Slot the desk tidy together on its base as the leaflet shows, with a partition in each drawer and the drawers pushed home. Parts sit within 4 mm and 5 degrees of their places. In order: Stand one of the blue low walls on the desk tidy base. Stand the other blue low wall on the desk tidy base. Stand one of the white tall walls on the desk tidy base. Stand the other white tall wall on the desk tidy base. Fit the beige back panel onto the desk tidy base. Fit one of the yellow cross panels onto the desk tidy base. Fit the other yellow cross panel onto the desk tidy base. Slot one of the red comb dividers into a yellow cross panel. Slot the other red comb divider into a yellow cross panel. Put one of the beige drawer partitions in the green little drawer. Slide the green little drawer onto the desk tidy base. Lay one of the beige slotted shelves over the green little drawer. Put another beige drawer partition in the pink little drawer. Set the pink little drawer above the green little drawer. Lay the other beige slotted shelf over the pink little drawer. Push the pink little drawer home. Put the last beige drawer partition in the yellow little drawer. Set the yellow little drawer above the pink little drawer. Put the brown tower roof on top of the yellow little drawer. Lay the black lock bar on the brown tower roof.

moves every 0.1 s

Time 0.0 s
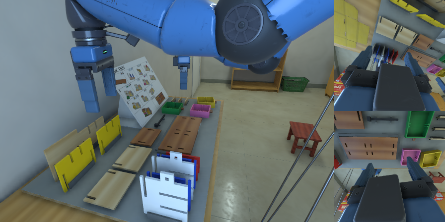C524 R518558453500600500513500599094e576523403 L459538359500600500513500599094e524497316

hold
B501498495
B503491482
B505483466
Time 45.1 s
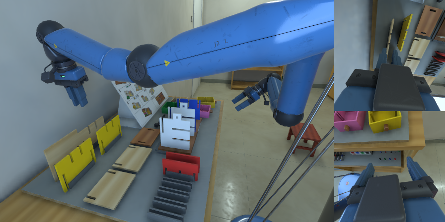C524 R596607498424564512515499599094e617582415 L422558406506598516595500468018e488519360

R500519500e500520500 L500519500e500520500
R500520500e500520500 L500520500e500521500
R501520500e500520500 L500519500e500520500
R501520500e500520500 L501520500e500520500
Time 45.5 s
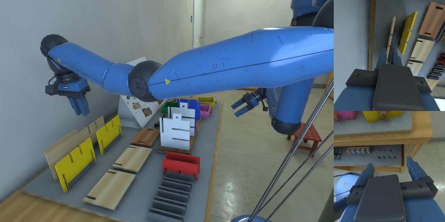C524 R596616498424564512515499599094e617591415 L422567406506598516595500468018e488527360

R500519500e500520500 L501520500e500520500
R500518500e500520500 L500518500e500519500
R500515500e500520501 L500514500e499518500
R500510500e500516501 L500510499e499514500
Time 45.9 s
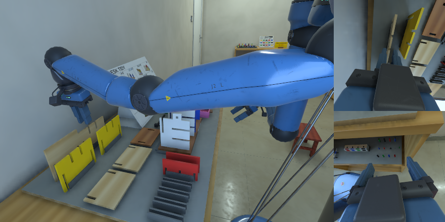C524 R596624498425564512516499599094e617600416 L422575406506598516595500468018e488536360

R500506499e500509501 L500506499e500508500
L500502500
hold
hold
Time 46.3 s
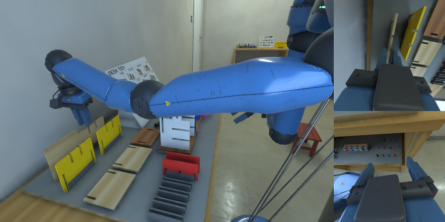C524 R596625498424564512515499599094e617602416 L422577406506598516595500468018e487538360

hold
L501512500
L501524499
L500532499
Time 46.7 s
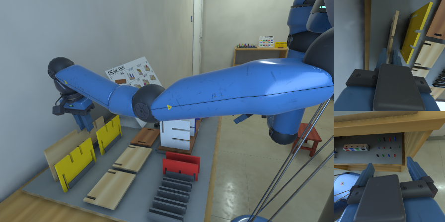C524 R596625498424564512515499599094e617602416 L422584406506598516595500468018e488540360

L500533500
L500528500
L500520500
L500510500
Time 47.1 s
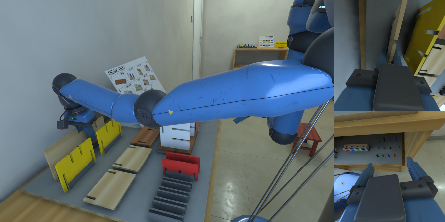C524 R596625498425564512515499599094e617602416 L422594406506598516595500468018e489544359

hold
hold
hold
L501500500500500500482
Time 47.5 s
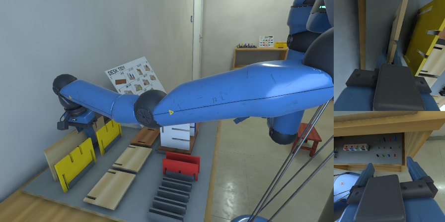C524 R596625498424564512515499599094e617602416 L422595406506598516595500468018e489544359

hold
hold
L500500499
hold
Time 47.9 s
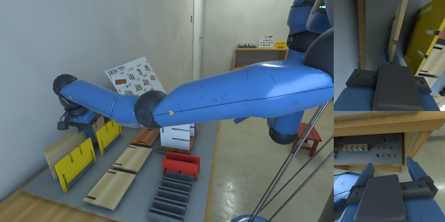C524 R596625498424564512515499599094e617602416 L422595406506598516595500468010e489544359

hold
L500500500
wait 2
R500499500 L500499500
R500495500e500496501 L500495500e500497500
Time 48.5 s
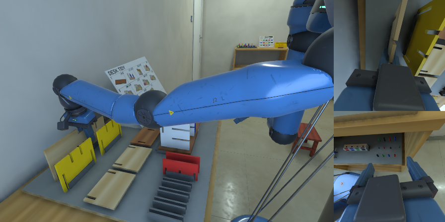C524 R596625498425564512515499599094e617602416 L422595406506598516595500468010e489544359

R500490500e500490501 L500489500e500491500
R501485500e500484501 L500484500e500485500
R501481500e500481501 L501480500e500482500
R500477500e500480501 L501476499e500480500
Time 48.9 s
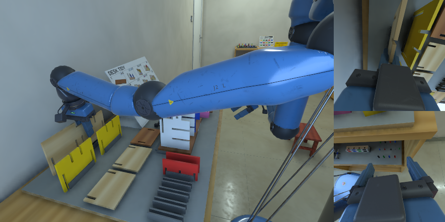C524 R596617498424564512515499599094e617596416 L422587406506598517595500468010e489538359

R500476500e500480501 L500475499e500479500
R500477500e500480501 L499477500e500479500
R500479500e500480501 L500479500e500480500
R500480500e500480500 L500479500e500481500
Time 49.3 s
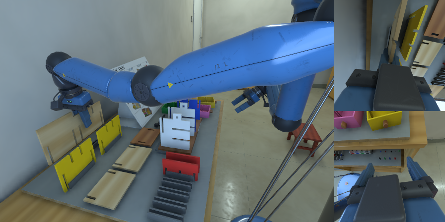C524 R596607498425564512515499599094e617587416 L422577406506598517595500468010e489529359

R501481500e500481500 L500481500e500481500
R501482500e500481500 L500482500e500482500
R500483500e500481500 L501482500e501482500
R500481500e500480500 L501480500e501481500
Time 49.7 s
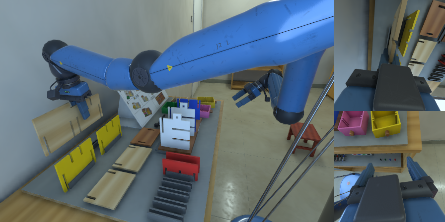C524 R596599498425564512515499599094e617579416 L422569406506598517595500468010e489521359

R500479500e500480500 L500478500e500480500
R500480500e500480500 L500479500e500480500
R500480500e500480500 L500480499e500481500
R500481499e500480500 L500481499e500481500
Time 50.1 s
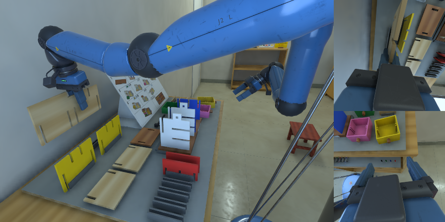C524 R596590498425564512515499599094e617570416 L422560406506598517595500468010e489512359

R501481499e500480500 L500481500e500481500
R501481500e500480500 L500480500e500481500
R500479500e500480501 L500479500e500481500
R500481500e500481500 L501480500e500481500
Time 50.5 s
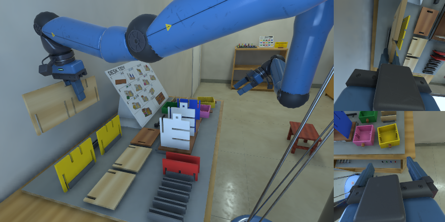C524 R596581498425564512515499599094e617561416 L422551406506598517595500468010e489503359

R500482500e500481500 L501481500e500481500
R500481500e500480500 L500481500e500481500
R500481500e500480500 L500481500e500481500
R501483500e500480500 L500483500e500481500
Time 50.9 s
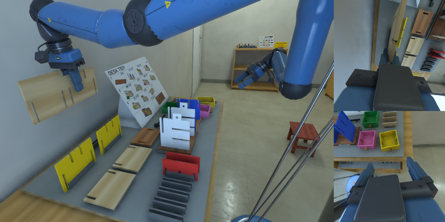C524 R596573498425564512515499599094e617552416 L422543406506598517595500468010e489494359

R501487500e500481499 L500487500e501483500
R500493500e500489499 L500492499e501490500
hold
L500499500
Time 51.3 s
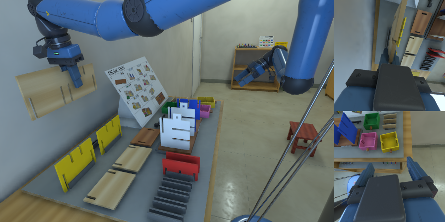C524 R596571498425564512515499599094e617547416 L422541406506598517595500468010e489490359

hold
hold
hold
R501499499 L517502507
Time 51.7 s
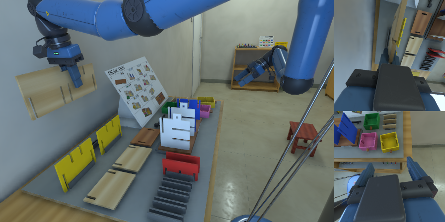C524 R596571498425564512515499599094e617547416 L422540406506598516595500468010e489489359

L533506514500501501500
L543511519499501501500
L547512521499501501500
L549514523500501501500
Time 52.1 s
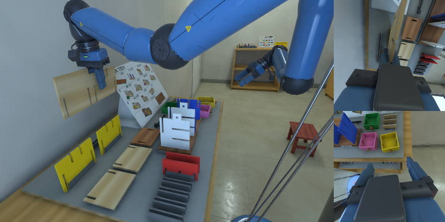C524 R596571498425564512515499599094e617547416 L442546415504599516594502467010e502508361

L548514524501500501500
L548513523502500501500
L548512523
L549510523501500499500
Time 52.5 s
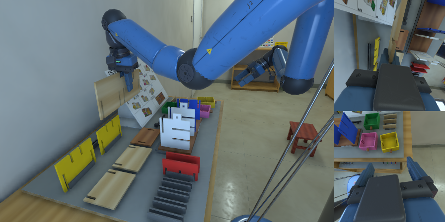C524 R596570498425564512515499599094e617547416 L464551424502598518594504467010e516521363

L550508522
L551508521500499499500
L550508521499499498500
L550507521
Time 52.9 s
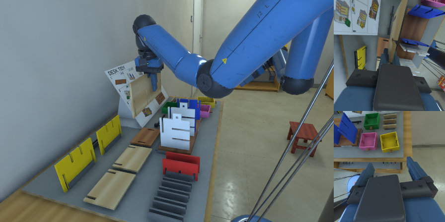C524 R596571498425564512515499599094e617547416 L484555432504598518595502468010e529527364

L549507521
L545508518499500499500
L537507515499500498500
L522505509
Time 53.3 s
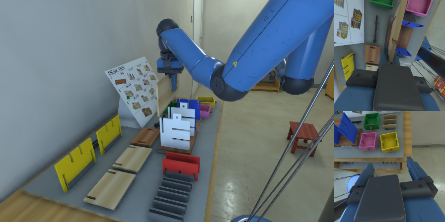C524 R596570498424564512515499599094e617547416 L506559440505598516595500468010e538530366

L509502504
L503501501
hold
hold
L501499500
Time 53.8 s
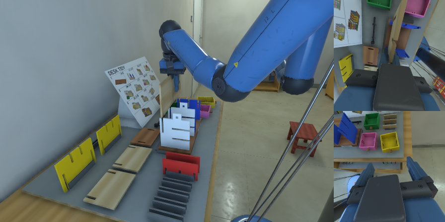C524 R596570498425564512515499599094e617547416 L507559441506598517595500468010e539531366

hold
hold
hold
L499502500
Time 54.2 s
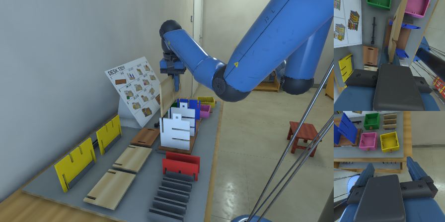C524 R596570498424564512515499599094e617547416 L507559441506598517595500468010e539531366

L498505500
L499506499
L500506499
L500504500
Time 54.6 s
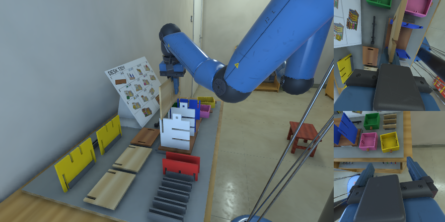C524 R596570498424564512515499599094e617547416 L507562440505599516595500468010e539531365

hold
hold
hold
L500497500
L501495500
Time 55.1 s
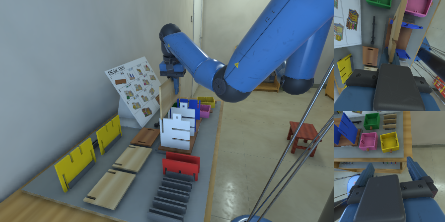C524 R596570498424564512515499599094e617547416 L507562441505599516595500468010e539531365

L501498500
L500503500
L500503500
hold
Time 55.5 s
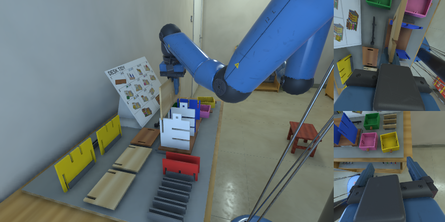C524 R596570498424564512515499599094e617547416 L507562441506598517595500468010e540531365

hold
hold
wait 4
L500506500
L500512500
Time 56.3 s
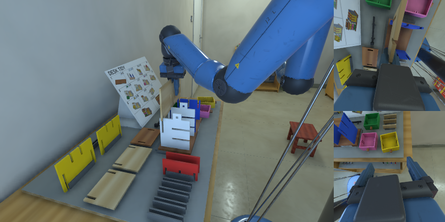C524 R596570498425564512515499599094e617547416 L507564441506598516595500468010e540531365

L500511499
L500507499501500501500
hold
L501501500500500500500
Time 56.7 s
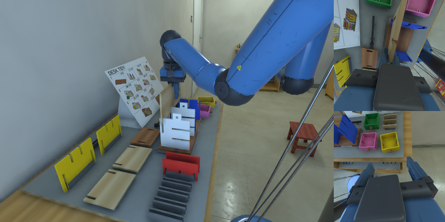C524 R596570498425564512515499599094e617547416 L507567441505598517595501468010e540533363

hold
L500499500
hold
hold
L500508500
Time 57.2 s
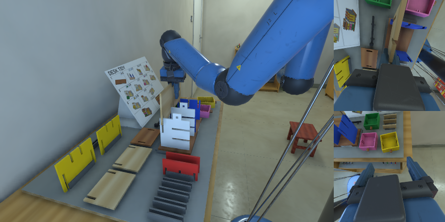C524 R596570498425564512515499599094e617547416 L507568441505598517595501468010e540532364

L500517500
L500519499
L500517499
L500512500
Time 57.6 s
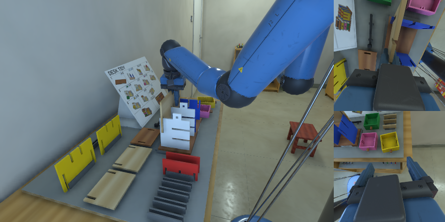C524 R596570498425564512515499599094e617547416 L507576441506598517595500468010e541534362

L500507500
L500503500
hold
hold
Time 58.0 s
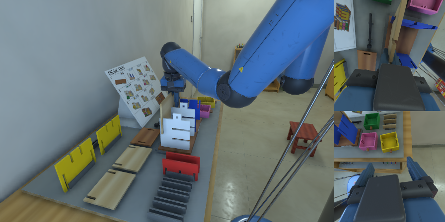C524 R596570498424564512515499599094e617547416 L507577441505599516595501468010e541534362

L500497500
L500495500
L500498499
L500503499
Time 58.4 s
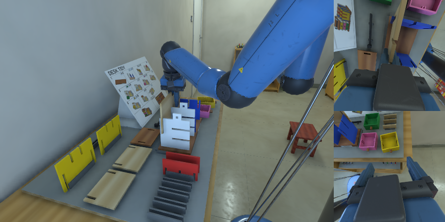C524 R596570498425564512515499599094e617547416 L507577441505598517595500468010e541534362

L500503500
hold
hold
hold
L500499499
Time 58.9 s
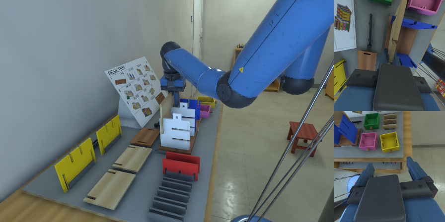C524 R596570498424564512515499599094e617547416 L507577441505598517595501468010e541534362

L500496499
L500495500
hold
L501498500
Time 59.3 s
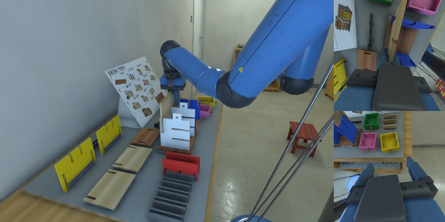C524 R596570498425564512515499599094e617547416 L507576441505598517595500468010e541534362

hold
hold
hold
L500501499
L499502498
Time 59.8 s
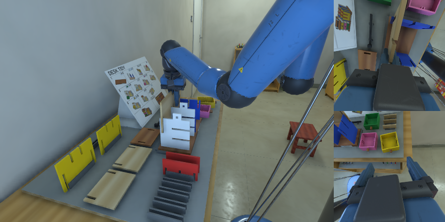C524 R596570498425564512515499599094e617547416 L507576441505598517595500468010e541534362

L499504498
L500506499
hold
hold
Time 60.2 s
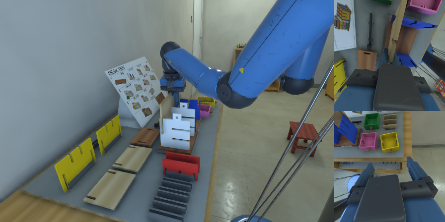C524 R596570498424564512515499599094e617547416 L506577440505598517595501468010e541534361

hold
L500500500
L500498500
L500500500
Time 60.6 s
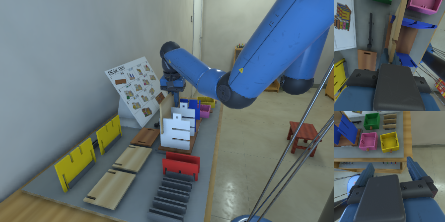C524 R596571498425564512515499599094e617547416 L506577440506598517595500468010e541534361

L501503500
hold
hold
L500503499
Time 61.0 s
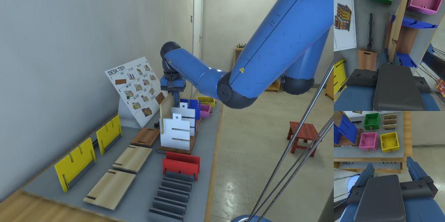C524 R596570498424564512515499599094e617547416 L507577440505598518595501468010e541534361

hold
hold
L500500500
L500497500
L500496500
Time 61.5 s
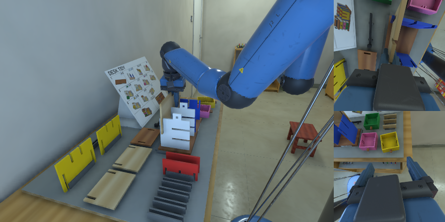C524 R596570498424564512515499599094e617547416 L506576440505598517595500468010e541534362

hold
L501498500
hold
L500499499
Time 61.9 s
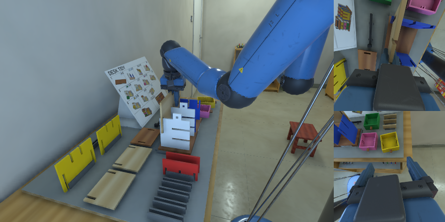C524 R596570498424564512515499599094e617547416 L507576440505598517595500468010e541534362

hold
hold
hold
L500500500
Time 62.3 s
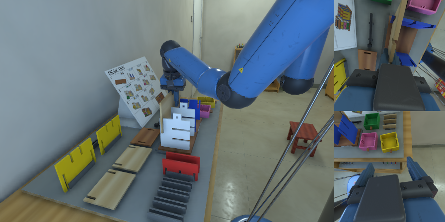C524 R596570498425564512515499599094e617547416 L506576440505598517595500468010e541534362

L500502500
L500504499
L500505499
hold
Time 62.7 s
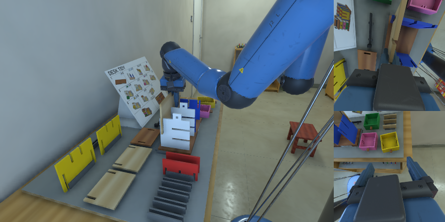C524 R596570498424564512515499599094e617547416 L506577440505598517595500468010e541534361

hold
hold
L500500499
L500498499
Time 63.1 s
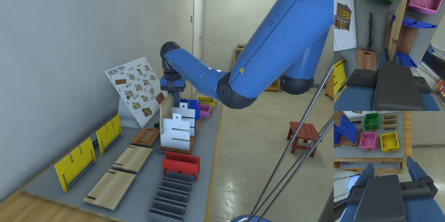C524 R596571498424564512515499599094e617547416 L506577440505598517595500468010e541534361

L500500500
L500503500
hold
L500503499
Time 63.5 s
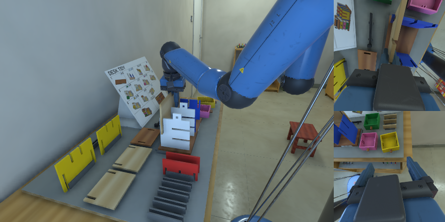C524 R596570498424564512515499599094e617547416 L506577440505598517595501468010e541534361

hold
hold
L500500500
L501497500
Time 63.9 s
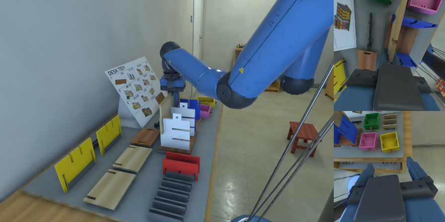C524 R596570498424564512515499599094e617547416 L506577440505598517595500468010e541534361

L501496500
L500497500
hold
hold
hold
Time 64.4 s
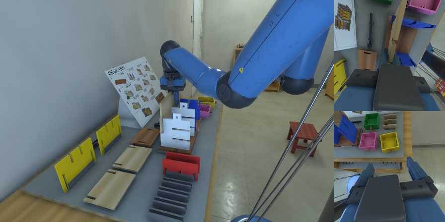C524 R596570498424564512515499599094e617547416 L506576440505598517595500468010e541534362

L500501500
L500503500
L500505499
L500504499
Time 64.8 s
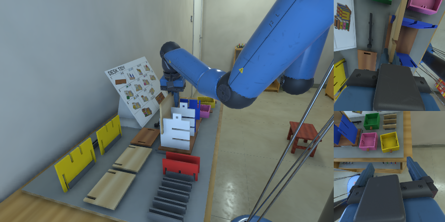C524 R596570498424564512515499599094e617547416 L506577440505598517595500468010e541534361

L500503499
hold
hold
L500500499
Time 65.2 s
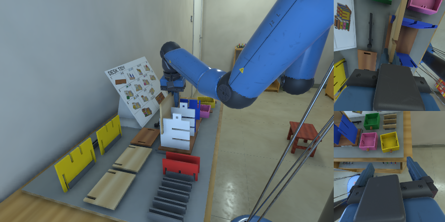C524 R596570498424564512515499599094e617547416 L506577440505598517595501468010e541534361

L500498499
L500500499
L500503500
hold
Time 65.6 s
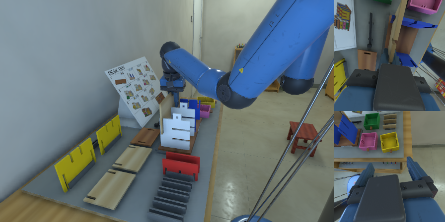C524 R596570498424564512515499599094e617547416 L506577440506598517595500468010e541534361

L500503499
hold
hold
L500500500
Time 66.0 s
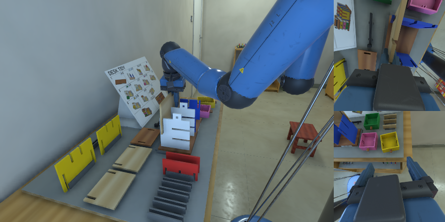C524 R596570498424564512515499599094e617547416 L506577440505598517595501468010e541534361

L500497499
L500496500
L500497500
hold
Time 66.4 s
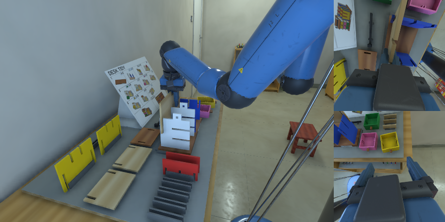C524 R596570498425564512515499599094e617547416 L506576440506598517595500468010e541534362

hold
L500499500
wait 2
L500500500
L500501500
L500503500
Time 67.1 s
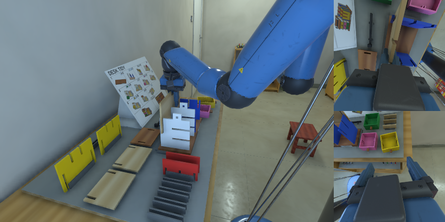C524 R596570498425564512515499599094e617547416 L506576440506598517595500468010e541534362

L500505499
L500504499
hold
hold
